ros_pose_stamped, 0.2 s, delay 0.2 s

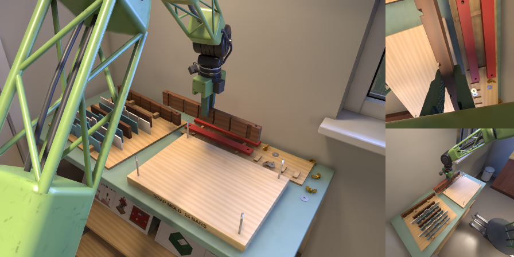R 924 -60 147, 0 1 -100, 94 -35 0, 17. Base. Camera 121 -242 632, 80 23 -55, 29 -96 3
pose: {position: {x: 0.9238, y: -0.0604, z: 0.1472}, orientation: {x: -0.820, y: -0.572, z: -0.003, w: 0.001}}
gripper: {position: 0.0174}
base: {forward: 0.0000, left: 0.0000, turn_left: 0.000}

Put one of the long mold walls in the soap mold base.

pose: {position: {x: 0.8854, y: -0.1453, z: 0.1496}, orientation: {x: -0.815, y: -0.579, z: 0.000, w: 0.001}}
gripper: {position: 0.0000}
base: {forward: -0.0001, left: 0.0002, turn_left: 0.000}
